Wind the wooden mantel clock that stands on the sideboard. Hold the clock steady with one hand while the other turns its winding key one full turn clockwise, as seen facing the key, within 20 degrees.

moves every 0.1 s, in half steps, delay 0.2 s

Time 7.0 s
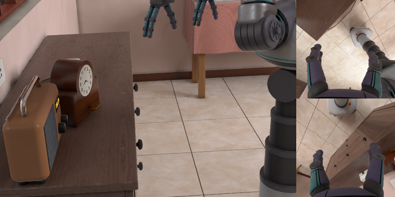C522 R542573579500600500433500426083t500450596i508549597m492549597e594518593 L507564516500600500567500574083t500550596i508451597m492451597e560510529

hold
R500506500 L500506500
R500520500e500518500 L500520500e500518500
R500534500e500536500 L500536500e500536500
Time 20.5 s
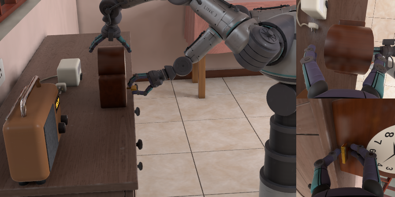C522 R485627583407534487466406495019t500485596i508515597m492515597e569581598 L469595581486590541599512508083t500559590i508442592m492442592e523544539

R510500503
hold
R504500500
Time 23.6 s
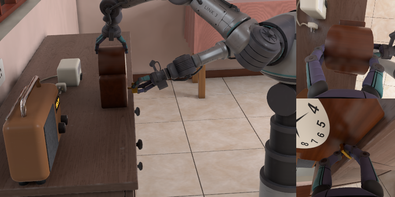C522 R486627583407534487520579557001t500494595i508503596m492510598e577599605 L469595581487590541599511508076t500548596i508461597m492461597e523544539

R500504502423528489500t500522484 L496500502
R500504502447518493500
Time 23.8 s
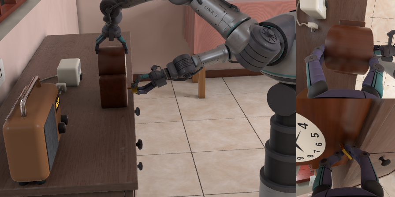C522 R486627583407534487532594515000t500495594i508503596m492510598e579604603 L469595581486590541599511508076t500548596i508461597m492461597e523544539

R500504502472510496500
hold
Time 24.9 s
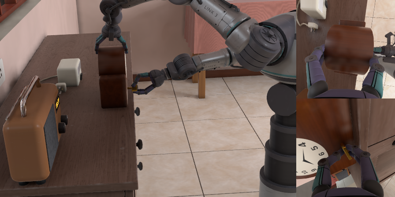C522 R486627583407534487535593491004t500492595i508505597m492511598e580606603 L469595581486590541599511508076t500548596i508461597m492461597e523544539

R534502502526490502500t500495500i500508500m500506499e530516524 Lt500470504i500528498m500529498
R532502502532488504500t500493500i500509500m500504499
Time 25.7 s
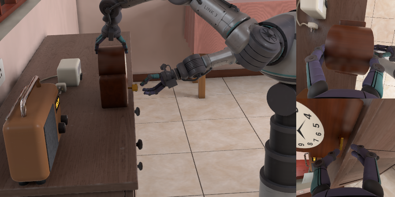C522 R494627583407534487524584549020t500484596i508515597m492515597e584604611 L469595581487590541599511508076t500549595i508461597m492461597e523544539

R498500500593466510500 Lt500471504
R500500500593468510500
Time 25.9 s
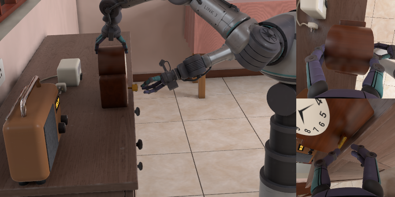C522 R494627584407534487509556582020t500484596i508515597m492515597e582598613 L469595581487590541599511508076t500549595i508461597m492461597e523544539

R500500500593466512500
R500500500591466512500
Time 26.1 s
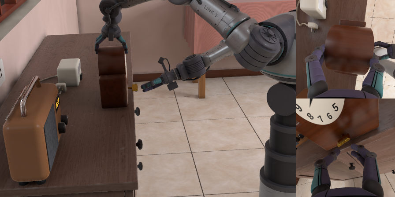C522 R494627584407534487499533594019t500484596i508515597m492515597e581596613 L469595581487590541599511508076t500549595i508461597m492462597e523544539

R500500502591466510500
R500500500591466510500
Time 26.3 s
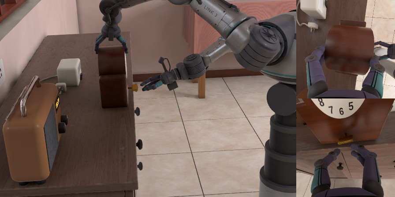C522 R494627584407534487483491598019t500484596i508515597m492515597e579590612 L469595581487590541599511508076t500549595i508462598m492462597e523544539

R498500500593466510500
R498500500593466512500
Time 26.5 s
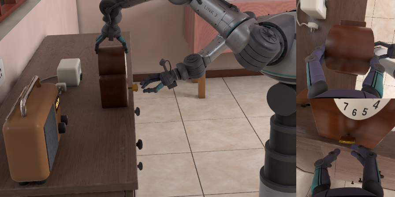C522 R494627584407534487473458587019t500484596i508515597m492515597e577585611 L469595581487590541599511508076t500549595i508462598m492462597e523544539

R500500502591466512500
R500500502589468510500
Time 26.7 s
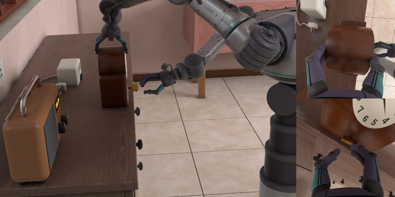C522 R494627583407534487467437570019t500484596i508515597m492515597e576583610 L469595581487590541599511508076t500549595i508462598m492462597e523544539

R500500500581472509500 Lt500472504m500528498
R498500500571474507500e484480475
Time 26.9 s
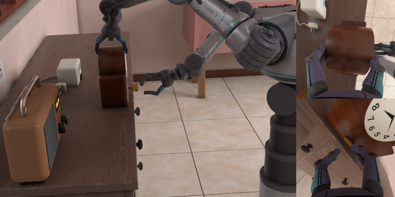C522 R494627584407534487464413532019t500484596i508515597m492515597e573577606 L469595581487590541599511508076t500549595i508462598m492462597e523544539

R488500501555480506500
R478498499538486505500
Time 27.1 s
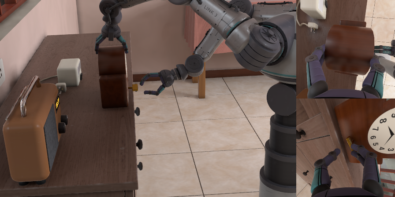C522 R494627584407534487465406502019t500484596i508515597m492515597e572575604 L469595581487590541599511508076t500550595i508462598m492462597e523544539

R472500498520492503500e493516486
R472500500e498526494 Le500502500
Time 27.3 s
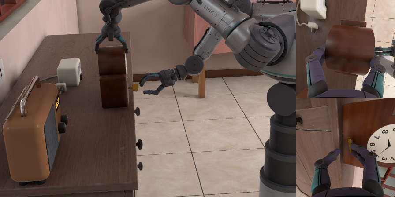C522 R492627584407534487468407483019t500484596i508515597m492515597e570575601 L469595581487590541599511508076t500550595i508462598m492463597e523544539

R476500502
R482500501
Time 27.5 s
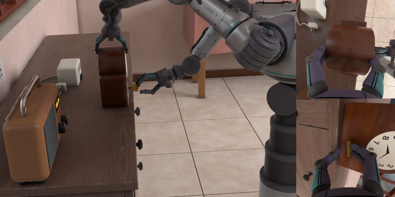C522 R490627583407534487470408476019t500484596i508515597m492515597e570576600 L469595581487590541599511508076t500550595i508463598m492463597e523544539

R488500501
R494500500
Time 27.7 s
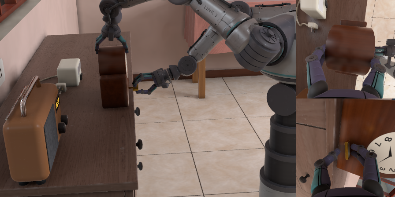C522 R487627583407534487470408476019t500484596i508515597m492515597e570579599 L469595581487590541599511508076t500550595i508463598m492463597e523544539

hold
hold
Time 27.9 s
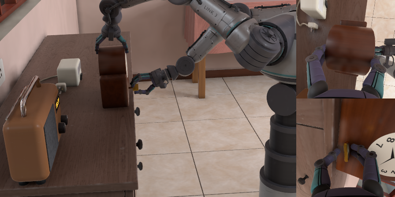C522 R486627583407534487470408476019t500484596i508515597m492515597e570579599 L469595581487590541599511508076t500550595i508463598m492463597e523544539

R504498496500502500500
R510494493
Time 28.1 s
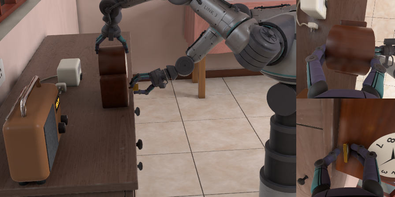C522 R486627583407534487470408477019t500484596i508515597m492515597e570580599 L469595581487590541599511508076t500550594i508463598m492463597e523544539

hold
hold
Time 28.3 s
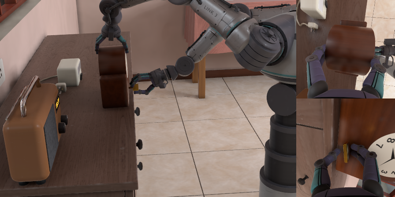C522 R486627583407534488469408477019t500484596i508515597m492515597e569579599 L469595581487590541599511508076t500550594i508463598m492463597e523544539

hold
R500500502498502500500t500502500i500498500m500498500
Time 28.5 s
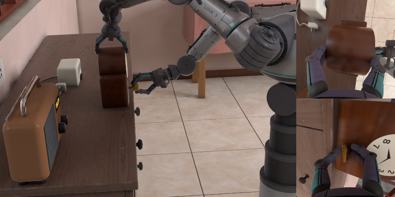C522 R487626582407534488469408477019t500484596i508515597m492515597e569577599 L469595581487590541599511508076t500550594i508463598m492463597e523544539

Rt500505500i500495500m500494500
R500500500496502498500t500505500i500495500
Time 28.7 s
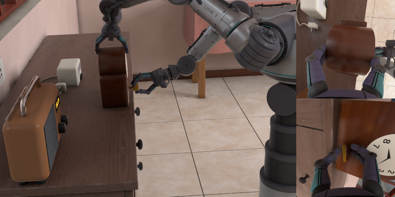C522 R487626582407534488469408477019t500485596i508515597m492514597e569577599 L469595581487590541599511508076t500550594i508463598m492463598e523544539

Rt500505500i500494500m500494500
R498500500496500500500t500505500i500494500m500494500
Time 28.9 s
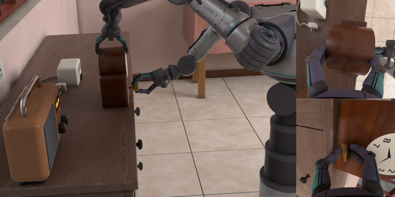C522 R487626583407534489469407478014t500487596i508512597m492512597e569577599 L469595581487590541599511508076t500550594i508463598m492463597e523544539

R498500502494502500500t500505500i500494500m500494500
R500502502482508497500t500505500i500494500m500499500
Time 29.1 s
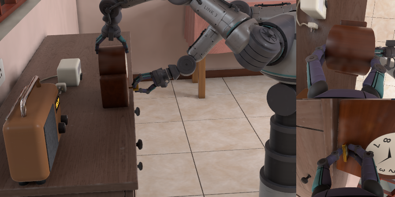C522 R487626582407534488469407480006t500491596i508508597m492509597e569577599 L469595581487590541599511508076t500550594i508463598m492463598e523544539

R500502500464514494500t500506497i500495498m500493497
R500502500437522492500t500515491i500488493m500484492
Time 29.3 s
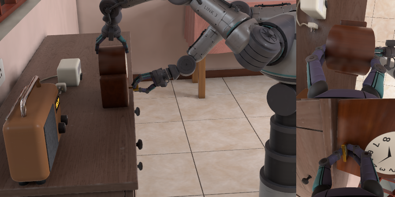C522 R487626583407534489468406486004t500492597i508507598m492508598e570578599 L469595581487590541599511508076t500550594i508463598m492463598e523544539

R498500500417530491500t500523483i500481488m500476486
R500502502407534490500t500525481i500482488m500473483
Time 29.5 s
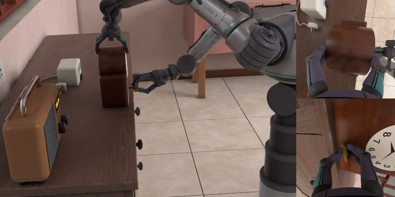C522 R487626582407534489465406500004t500493596i508506597m492509598e570578600 L469595581487590541599511508076t500550594i508463598m492463598e523544539

R500502502403536490500i500484491
R500504502401536489500
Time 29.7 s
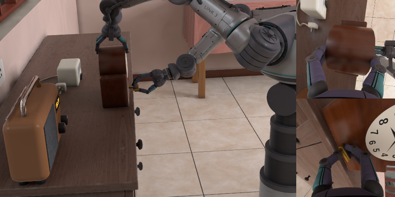C522 R487626582407534488464416542003t500493596i508504596m492510598e572583604 L469595581487590541599511508076t500550594i508463598m492463598e523544539

R498504502401536489500
R498504502401536489500
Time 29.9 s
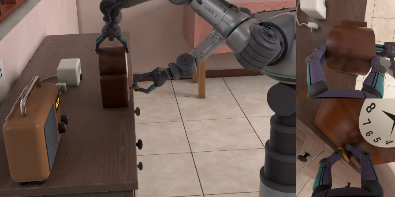C522 R488626582407534489469438572003t500493596i508504596m492510598e573586605 L469595581487590541599511508076t500551594i508463598m492463598e523544539

R500504502401536489500
R500504502401536487500i500485492m500472482
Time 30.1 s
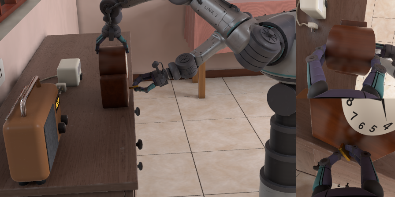C522 R487626582406533488477468592003t500493596i508504596m492510598e575590606 L469595581487590541599511508076t500551594i508463598m492463598e523544539

R500504502401536487500 Lt500471506i500525499m500525499
R500504502401536489500t500523483m500471481
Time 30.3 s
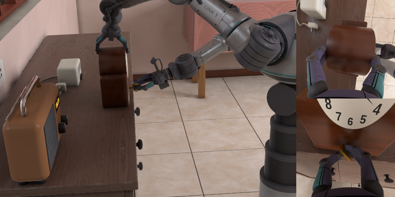C522 R487626582406533488486494599002t500494595i508504595m492511598e575592607 L469595581487590541599511508076t500551594i508463598m492464598e523544539

R500504502401536489500
R500504502401536487500
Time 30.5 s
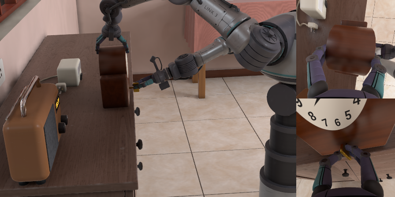C522 R487626582407534488499529596001t500494595i508504595m492510598e577595607 L469595581487590541599511508077t500551594i508464598m492464598e523544539

R500506502401536487500e513542485
R500506502401536489500
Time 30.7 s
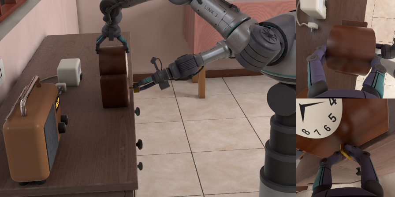C522 R487626582407534488512560579001t500494595i508503595m492510598e578599606 L469595581487590541599511508077t500552594i508464598m492464598e523544539

R500504502401536489500t500522484i500486493m500470480
R498504502401536489500
